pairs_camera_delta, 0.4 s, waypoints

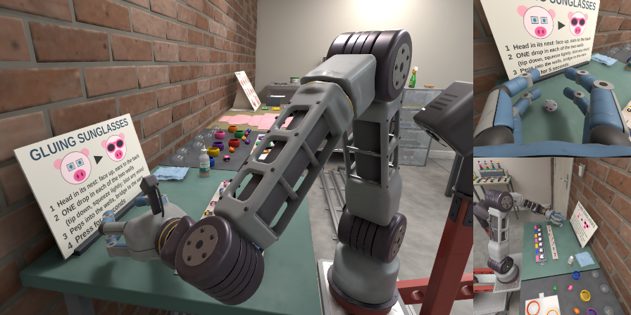R -191 108 495, -69 -3 72, 69 -32 65, 38, tips 18 -27 147, 18 27 147, -18 27 147, -18 -27 146. Camera 332, 1 -95 -32

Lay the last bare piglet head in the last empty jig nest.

position x=+2 y=+11 z=+2 rotation rx=-3.4 ry=+21.5 rz=+12.5 grip=+1 thumb thumb_x=+0 thumb_y=+0 thumb_z=+0 index index_x=+0 index_y=+0 index_z=+0 middle middle_x=+0 middle_y=+0 middle_z=+0 ring ring_x=+0 ring_y=+0 ring_z=+0
